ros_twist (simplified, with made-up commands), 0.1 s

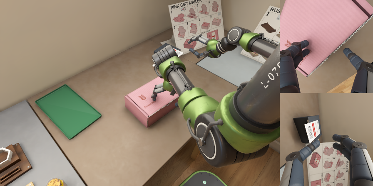R 581 -276 163, 95 19 -26, 25 5 97, 30, tips 0 -24 145, 12 23 147, -12 23 146. L 431 32 83, 25 2 -97, -77 -60 -21, 84, tips 0 51 145, 12 -50 147, -12 -49 147. Base. Camera 69 459 692, 55 -43 -72, -61 -79 1

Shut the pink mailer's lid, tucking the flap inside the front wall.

right_twist: {linear: {x: 0.000, y: -0.003, z: -0.033}, angular: {x: 0.00, y: 0.00, z: 0.00}}
right_gripper: {position: 0.032}
right_thumb: {thumb_x: 0.000, thumb_y: -0.020, thumb_z: 0.000}
right_index: {index_x: 0.000, index_y: 0.018, index_z: -0.006}
right_middle: {middle_x: 0.000, middle_y: 0.018, middle_z: 0.000}
left_twist: {linear: {x: 0.007, y: 0.003, z: 0.049}, angular: {x: -0.01, y: 0.00, z: 0.08}}
left_gripper: {position: 0.074}
left_thumb: {thumb_x: 0.000, thumb_y: -0.050, thumb_z: 0.002}
left_index: {index_x: 0.000, index_y: 0.038, index_z: 0.001}
left_middle: {middle_x: 0.000, middle_y: -0.013, middle_z: -0.008}
cmd_vel: {linear: {x: 0.000, y: 0.000}, angular: {z: 0.00}}
